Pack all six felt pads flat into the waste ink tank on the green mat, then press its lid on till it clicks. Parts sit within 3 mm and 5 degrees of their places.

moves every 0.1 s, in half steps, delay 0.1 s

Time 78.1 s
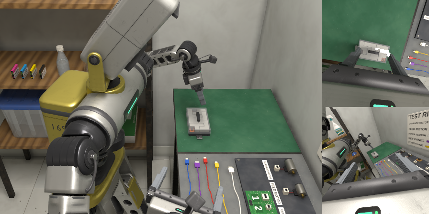C537 R517637366530517594594512468110e454682323 L544694523534594500500500400080e467676552

L500496500
hold
hold
L500500500
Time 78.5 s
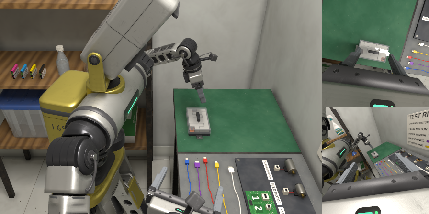C537 R517637366530517594594512468110e454682323 L544693523534594500501500400080e469674553

hold
hold
hold
hold
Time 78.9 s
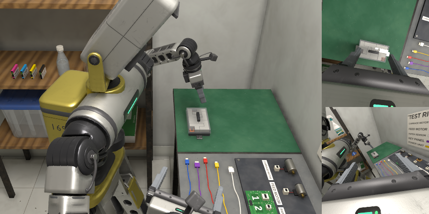C537 R517637366530517594594512468110e454682323 L544693523534594500501500400080e469674553

done
